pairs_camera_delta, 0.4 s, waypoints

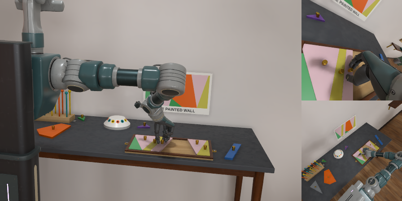R 52 188 1527, -5 97 23, 67 -14 73, 26, tips 15 26 125, 21 68 125, 4 67 125, -9 33 67, -20 34 61. Base. Camera 569, 4 -97 -23

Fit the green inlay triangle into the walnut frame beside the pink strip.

position x=-9 y=-50 z=-4 rotation rx=+0.2 ry=-1.4 rz=-0.3 grip=+1 thumb thumb_x=+0 thumb_y=-1 thumb_z=+1 index index_x=+0 index_y=+0 index_z=+0 middle middle_x=+0 middle_y=+0 middle_z=+0 ring ring_x=+0 ring_y=-1 ring_z=+1 little little_x=+1 little_y=+0 little_z=+0 | base forward=+0 left=+0 turn_left=+0.0
